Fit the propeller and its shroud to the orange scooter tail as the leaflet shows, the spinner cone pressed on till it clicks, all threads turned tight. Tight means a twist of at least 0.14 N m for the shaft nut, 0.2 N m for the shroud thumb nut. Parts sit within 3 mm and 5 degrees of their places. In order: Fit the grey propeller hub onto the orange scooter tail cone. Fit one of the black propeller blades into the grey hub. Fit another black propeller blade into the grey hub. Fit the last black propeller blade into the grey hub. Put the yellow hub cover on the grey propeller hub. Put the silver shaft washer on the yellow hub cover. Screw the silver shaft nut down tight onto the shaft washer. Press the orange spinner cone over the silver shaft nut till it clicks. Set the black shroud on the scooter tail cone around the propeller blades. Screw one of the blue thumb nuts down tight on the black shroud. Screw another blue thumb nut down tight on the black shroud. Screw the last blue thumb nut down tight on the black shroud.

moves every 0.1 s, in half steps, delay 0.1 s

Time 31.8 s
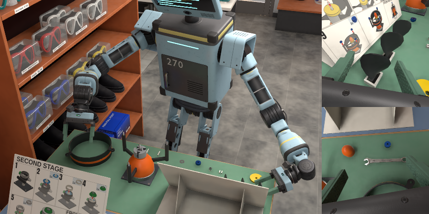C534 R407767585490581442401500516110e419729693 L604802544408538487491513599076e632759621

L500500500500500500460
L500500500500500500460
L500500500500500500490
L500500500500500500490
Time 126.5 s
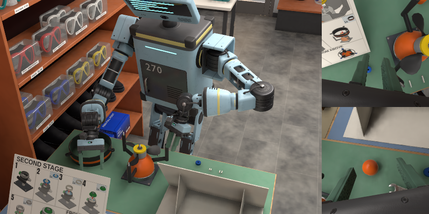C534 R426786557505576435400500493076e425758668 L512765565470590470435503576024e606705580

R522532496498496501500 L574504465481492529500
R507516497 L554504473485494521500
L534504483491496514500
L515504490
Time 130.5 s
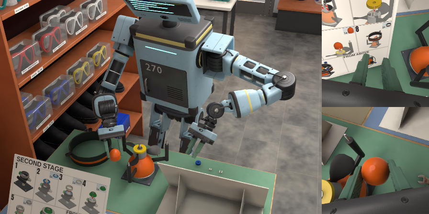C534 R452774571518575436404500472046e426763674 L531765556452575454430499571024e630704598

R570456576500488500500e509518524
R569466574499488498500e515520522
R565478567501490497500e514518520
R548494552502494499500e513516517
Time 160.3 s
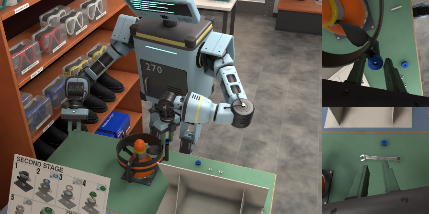C534 R402765589496581441400500508024e398751692 L507773589500600499570501571033e583723575

L500500500500492500500
L500500500500550500500
L500500500500594500500
L500500500500612500500
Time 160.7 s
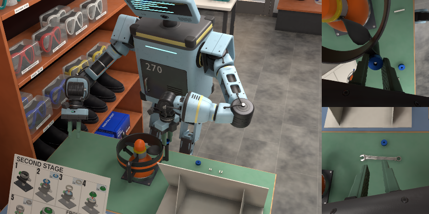C534 R402765589496581442400500508024e398750692 L507773589500600499577501564024e582723575

L500500500499616498500e500482494
L500500500499616498500
L501500502499616498500
L501500502499616498500
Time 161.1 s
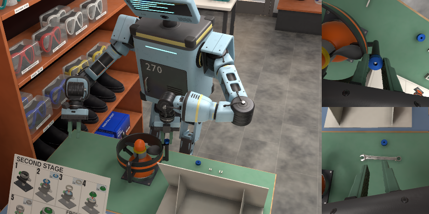C534 R402766589496581442400500508024e398751692 L506773589500600499598500482024e583720574

L503500501499616498500e500482496
L503500501499614498500
L503500501499614498500
L503500501499616498500
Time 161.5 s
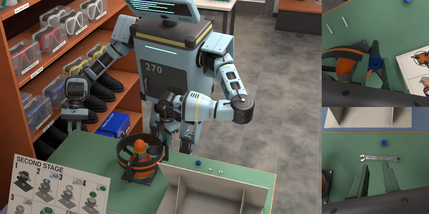C534 R402765589496581441400500508024e398751692 L506773589499600500549500413024e582717573

L502500499497616499500e499484496
L502500499497616499500
L502500499497616499500
L502500499497614499500
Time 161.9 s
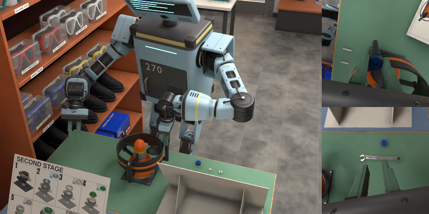C534 R402765589496581442400500508024e398751692 L506773589499600500463500407024e582714573

L502500499497614499500e497484497
L502502499497616499500
L502502499497616499500
L502502499497616499500
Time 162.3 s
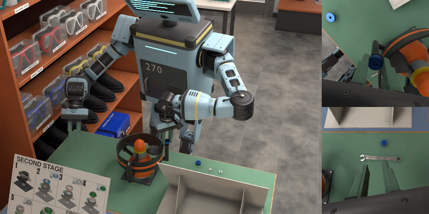C534 R402765589496581441400500508024e398751692 L507773589500600500405500469024e582711572

L502502499498616501500e499486498
L502502499498616501500
L502502499497614499500
L500502500499614498500
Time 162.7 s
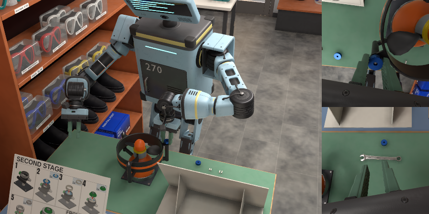C534 R402766590496581442400500508024e398751692 L507773589500600499416500554024e581709572

L500502500499616498500
L500502500499616498500e497486499
L500502500499608498500
L500502500497566499500
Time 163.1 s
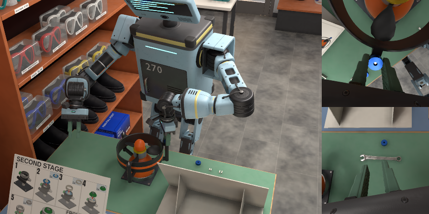C534 R402765589496581441400500508024e398751692 L507774589500600499487501599024e581707572

L500502500498522501500
hold
L500502500500500500500
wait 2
L500502500500496500510
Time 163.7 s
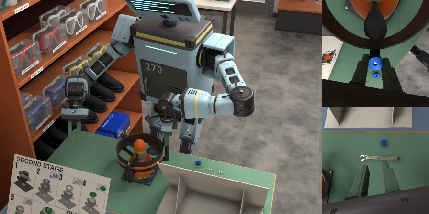C534 R402765589496581442400500508024e398750692 L507774589500600499507501600024e581706572

L500502500500484500509
L500500500500444500500
L500498500500404500500
L500500500500388500500e500506500
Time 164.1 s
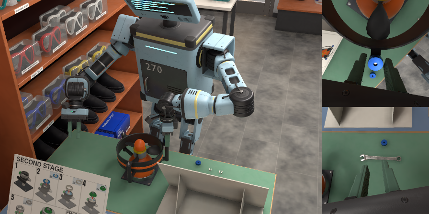C534 R402765589496581441400500508024e398751692 L507774589500600499487501599033e581707572

L500500500500386500500
L498500501501386502500
L500500500501384502500
L500500500500384500500e500506500
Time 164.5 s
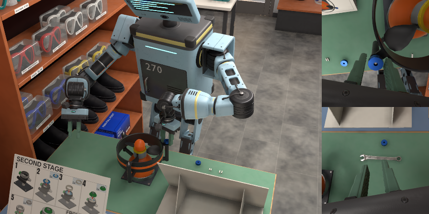C534 R402765589496581441400500508024e398751692 L507774589500600499416501555033e581709572

L500500500500384500500
L500500500500384500500
L500500500501384502500
L500500500501386502500
